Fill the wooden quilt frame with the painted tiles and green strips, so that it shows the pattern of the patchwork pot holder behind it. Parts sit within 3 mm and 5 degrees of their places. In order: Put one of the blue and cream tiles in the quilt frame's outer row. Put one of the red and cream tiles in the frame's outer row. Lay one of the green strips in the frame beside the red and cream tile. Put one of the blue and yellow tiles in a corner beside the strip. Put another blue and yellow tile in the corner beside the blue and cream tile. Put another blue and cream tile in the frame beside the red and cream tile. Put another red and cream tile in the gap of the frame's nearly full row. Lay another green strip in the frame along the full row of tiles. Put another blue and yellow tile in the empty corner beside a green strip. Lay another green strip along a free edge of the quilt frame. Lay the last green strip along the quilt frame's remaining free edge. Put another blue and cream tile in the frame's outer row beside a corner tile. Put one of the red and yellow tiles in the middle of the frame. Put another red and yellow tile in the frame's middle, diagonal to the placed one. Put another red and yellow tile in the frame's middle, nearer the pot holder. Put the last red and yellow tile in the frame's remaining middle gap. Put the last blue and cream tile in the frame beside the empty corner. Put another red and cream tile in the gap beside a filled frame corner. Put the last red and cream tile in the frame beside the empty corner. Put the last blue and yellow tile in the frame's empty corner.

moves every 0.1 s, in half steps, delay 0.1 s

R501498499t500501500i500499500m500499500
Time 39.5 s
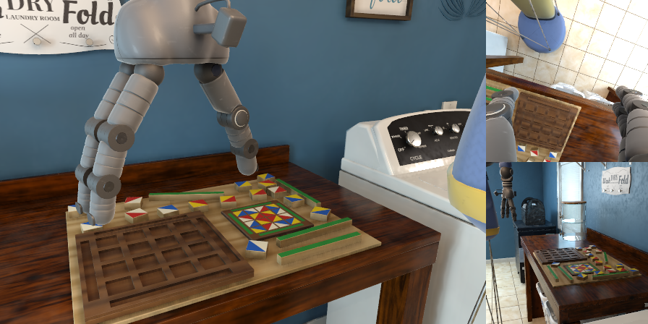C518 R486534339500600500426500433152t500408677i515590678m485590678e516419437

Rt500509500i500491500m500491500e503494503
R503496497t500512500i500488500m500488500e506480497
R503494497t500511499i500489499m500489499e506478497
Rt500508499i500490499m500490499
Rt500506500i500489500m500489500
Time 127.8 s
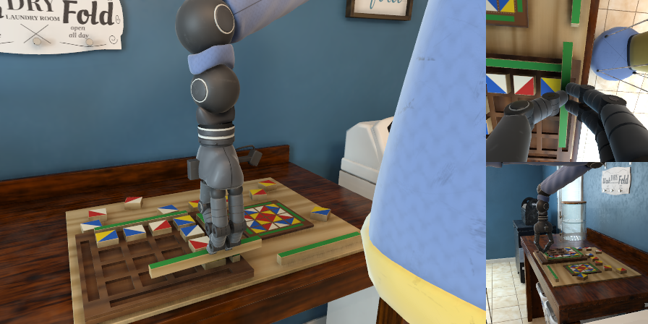C518 R489583391500600500547500412000t500490676i515507678m485507677e550453471

R444508455
R462516468
R481518483
R494514492
R501508496
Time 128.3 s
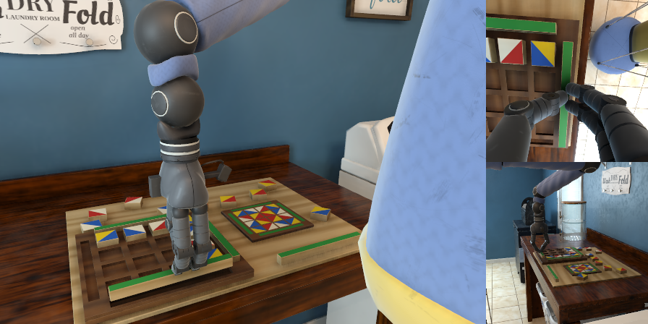C518 R478587383500600500546501411000t500490676i515507678m485507677e535458463

hold
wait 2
R499500499500502500500
R500502500
R500504500500502500500
R499504499
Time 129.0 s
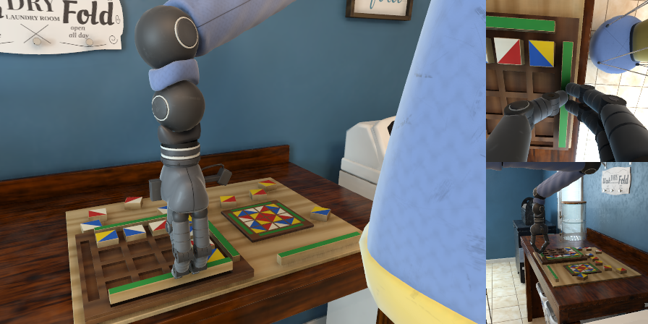C518 R478588383499600500546501411000t500490676i515507678m485507677e535459463

R500506497
R500508497
R500508497
R500506497
hold
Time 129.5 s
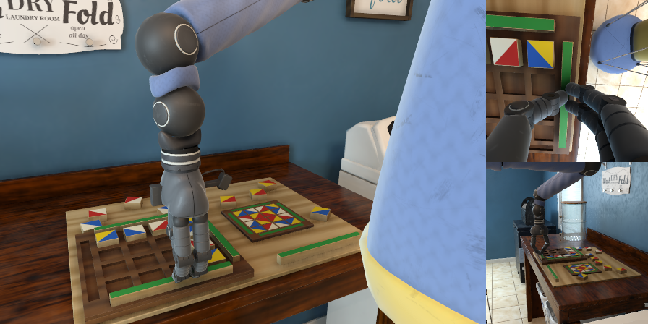C518 R478591383499600500545500411000t500490676i515507678m485507677e535461463

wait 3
Rt500505498i500496498m500497499
R500496497t500499499i500502499m500502500
Rt500494500i500508500m500508500
R500494497t500492501i500510501m500509501
R500490497t500493501i500508501
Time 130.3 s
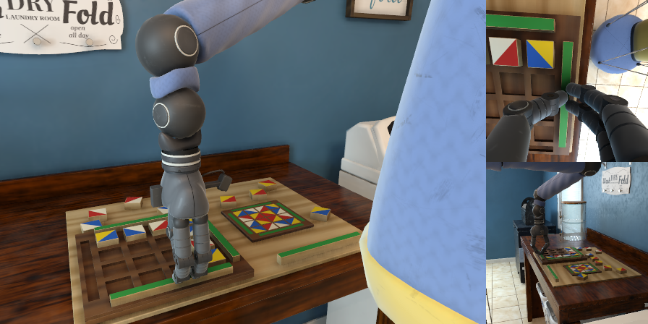C518 R478591383499600500545500411000t500489675i515509677m485510677e535461463

R501484499
R511480502
R523478510i500499500m500499500
R546484523t500503499i500497499m500497499e548484527
R567492534t500503500i500497500m500498500e568488538
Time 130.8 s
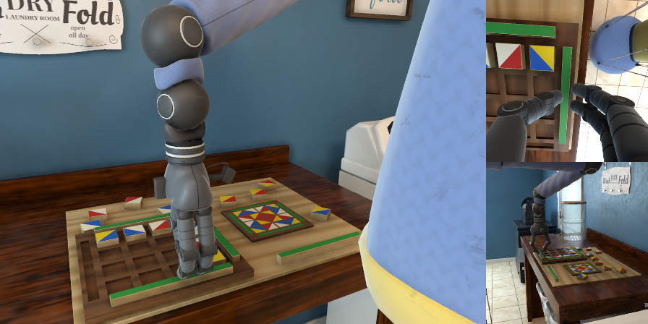C518 R480587384499600500545501411012t500482677i515517678m485516678e538459464

R581498541t500502499i500498499m500499499e586496543
R590500544t500501500i500499500m500499500e597500545
R591498548t500502500i500499500m500498500e604494543
R594500548t500504499i500497499m500496499e609496540
R590494547t500499500i500501500m500501500e611490536
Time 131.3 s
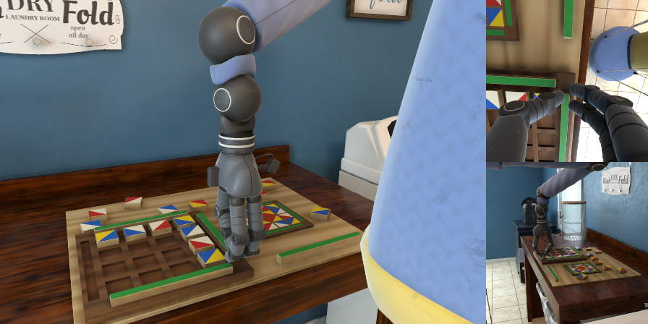C518 R502587396499600500545500411006t500485676i515514678m485513678e559457474

R593500547500498497500t500499501i500501501m500501501e616496533
R591498548t500498501i500501501m500502501e623496528
R594500548e630498524
R593500547e633498518
R591502548e636498511
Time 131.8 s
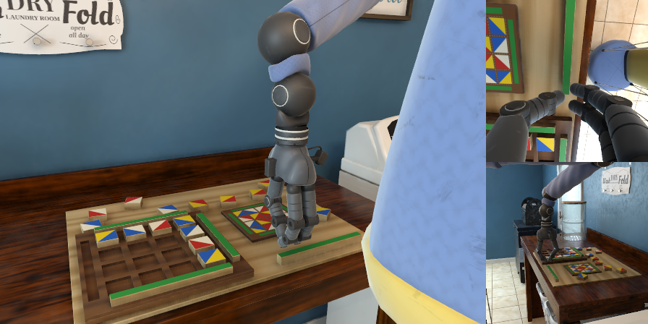C518 R526586408499600500546500411006t500485676i515514678m485514678e590455482

R583504543
R571506538
R551504525
R532502513
R513500504
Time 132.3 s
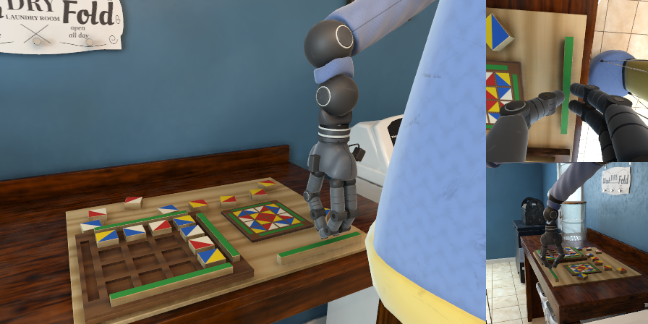C518 R546588419499600499546500411006t500485676i515514678m485514678e619455483

hold
hold
hold
R500510497501498499500
R501522496
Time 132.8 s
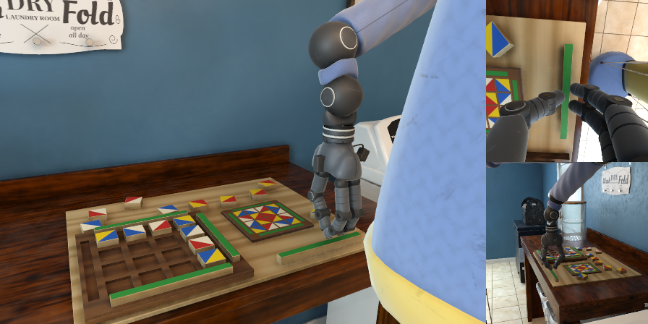C518 R548588420500600500546500411006t500485676i515514678m485514678e621455482

R501526496
R500520497501500501500e507510501
R500510497
R500502497
hold
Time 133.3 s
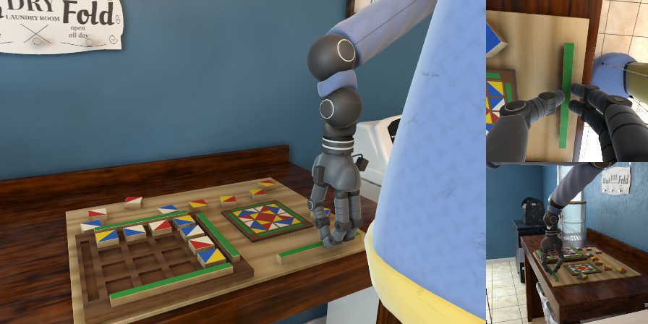C518 R548594420500600500547500412006t500485676i515514678m485514678e619458482

Rt500504500i500496500m500496500
Rt500505500i500495500m500495500
Ri500495500m500495500
Rt500501500i500499500m500499500
Rt500503499i500496499m500497499
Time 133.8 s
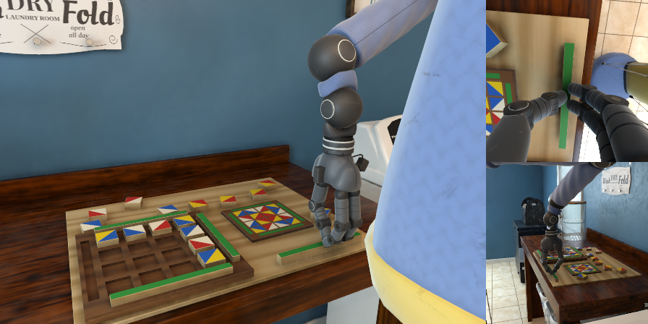C518 R548594420500600500547500412000t500489677i515510678m485510678e619458482

Rt500506498i500494498m500494498
Rt500508497i500493497m500493497
hold
hold
R500490497
R500478497
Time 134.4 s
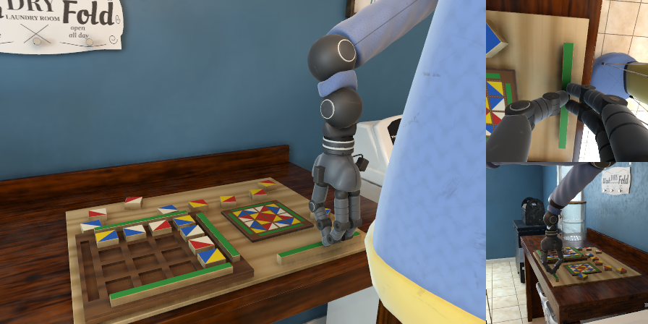C518 R548594420500600500547500412000t500491676i515508678m485508678e619458482

R498462496
R494454495500498500500
R483454492500492500500
R464462492500486500500
R440478486501478499500e435482503
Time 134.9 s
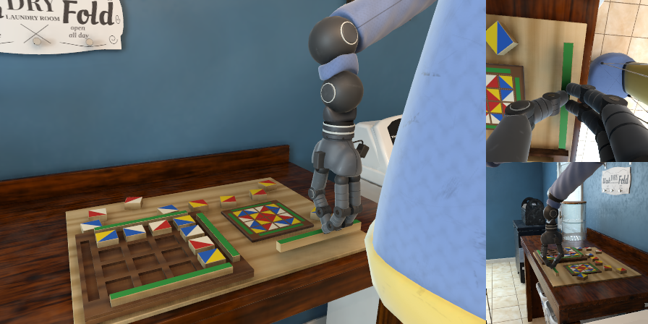C518 R546585420499600501549501413000t500491676i515508678m485508678e620453482

R420490484501472499500e409490501
R407496480500466500500e399492498
R404496480500464500500
R403496479500462500500
R404500478499462501500
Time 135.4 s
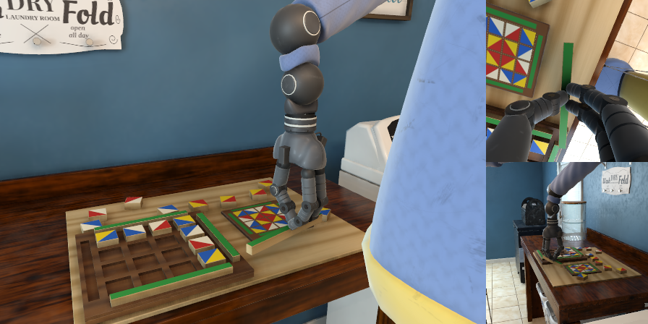C518 R526582417500600501570500428000t500491676i515508678m485508678e595449482

R403496479500464503500e414500484
R403496479500464503500e414492481
R403496479501464501500
R401496481500462500500
R400498479499462501500
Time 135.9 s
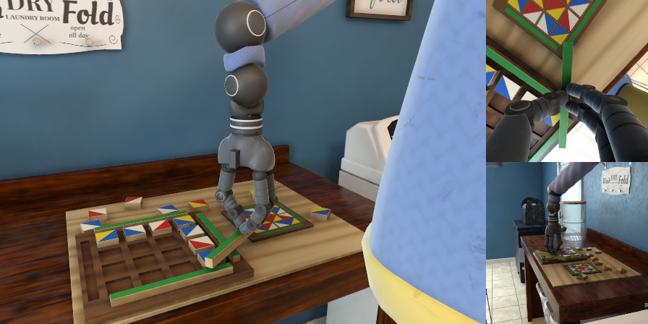C518 R501583412500600501589500455000t500491676i515508678m485508678e570448478

R403496479500464503500
R403496479500464503500e425498470
R403496479500462503500e423492465
R401496481501462501500
R401496481501462501500
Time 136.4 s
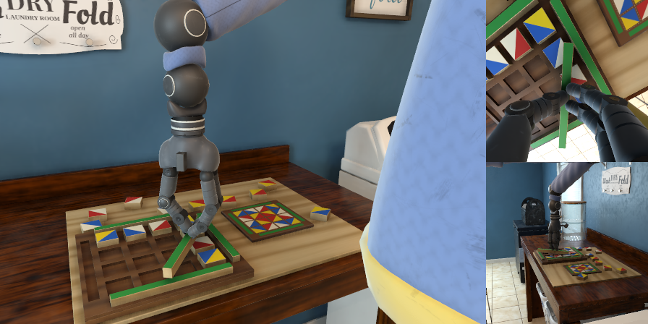C518 R475583408500600500599500488000t500491676i515508678m485508678e548447469

R400496479500464503500
R403498479499464501500
R404498480499464501500
R403498479500462503500
R409498482500464503500e434492448
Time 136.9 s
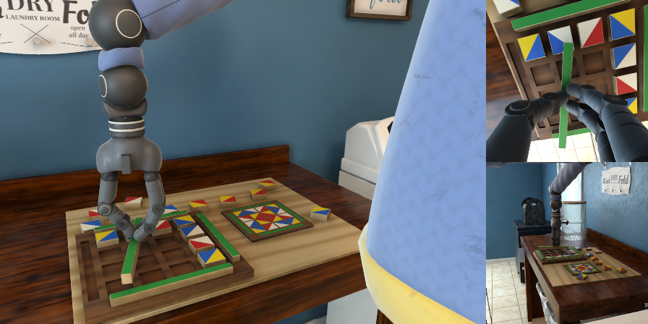C518 R449583403500600499598500521000t500491676i515508678m485508678e528447458

R418502483501468501500e437496451
R437510486501476501500e453508463
R458516489500486503500e469514475
R483524492500494503500e482524484
R494514497501498501500
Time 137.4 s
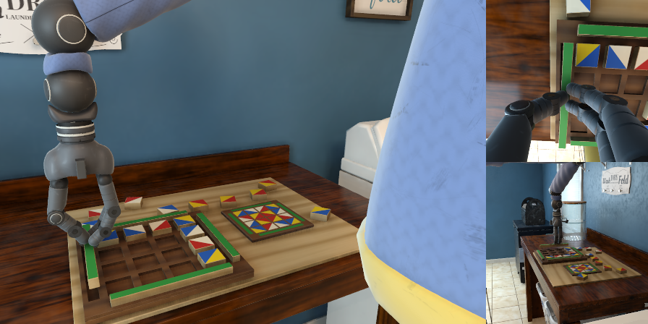C518 R430585400500600499589501545000t500491676i515508678m485508678e514447447

hold
hold
hold
R500504497
R500508500
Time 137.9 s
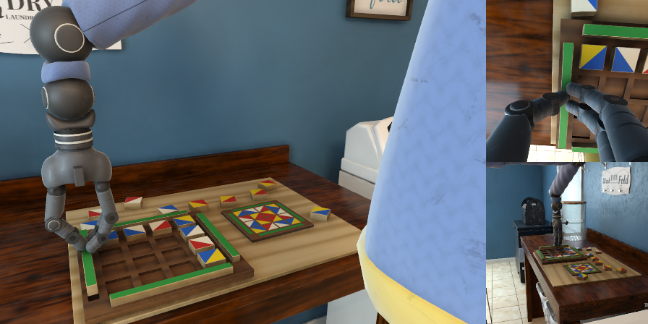C518 R429587400499600500589501546000t500491676i515508678m485508678e513448446

R500510500
R501506499
R500506497
R500506497
R500508497
